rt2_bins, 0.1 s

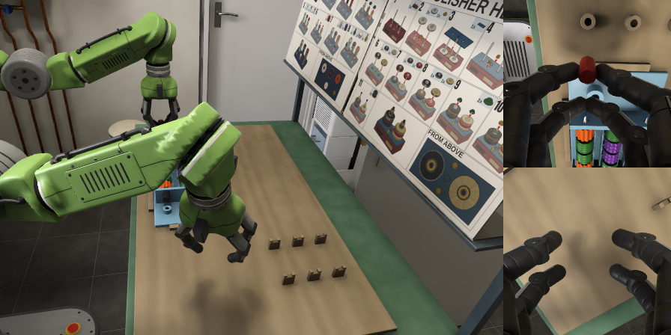R 551 -271 141, 17 30 -94, 87 -49 0, 44, tips 18 -30 146, 18 30 147, -18 30 146, -18 -30 147. L 473 228 110, 0 0 -100, 100 0 0, 10, tips 18 13 146, 18 -14 146, -18 -6 146, -18 5 146. Base. Camera 460 -701 582, 25 80 -54, 97 -24 9

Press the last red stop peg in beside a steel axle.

0 128 128 128 128 128 128 166 128 128 128 128 128 128 128 128 128 128 128 128 128 111 129 128 128 128 255 128 128 128 128 128 128 128 128 128 128 128 128 128 128 128
